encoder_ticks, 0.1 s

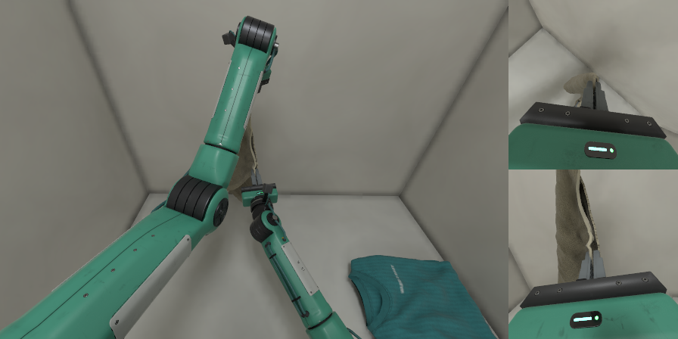R joints 20 -4 -29 90 -60 -24 59, 738 -3 1184, 98 14 15, 14 -99 4, 3. L joints 75 -20 -9 60 161 109 -136, 799 32 1421, 52 18 -83, 49 -86 13, 3. Torso joints 860. Base. Head 0 38. Camera 144 -1 1664, 79 0 -62, 0 -100 0
2274,2002,1719,3074,1360,1770,2722,3,2905,1820,1946,2733,3883,3286,499,3,860,0,0,2048,2047,2478

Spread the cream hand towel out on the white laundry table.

2270,2037,1692,3125,1441,1729,2661,0,2858,1818,1941,2807,3860,3248,545,0,860,0,0,2048,2047,2479
